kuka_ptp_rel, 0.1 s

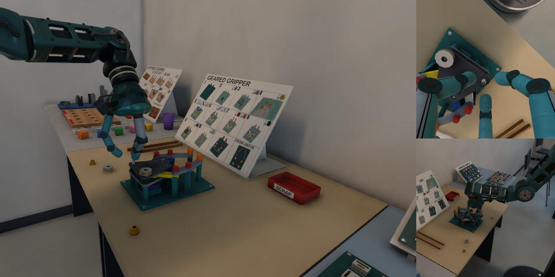R joints -9 22 69 -39 -98 -82, 492 -7 102, 0 0 -100, 6 100 0, 32, tips 0 -25 152, 21 12 152, -21 12 152. Torso joints 833. Base. Camera 203 -489 318, 73 61 -31, 66 -75 7

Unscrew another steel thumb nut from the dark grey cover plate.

PTP_REL {A1 0.99, A2 0.67, A3 -0.98, A4 0.56, A5 -1.66, A6 2.73}
GRIP(31.8)
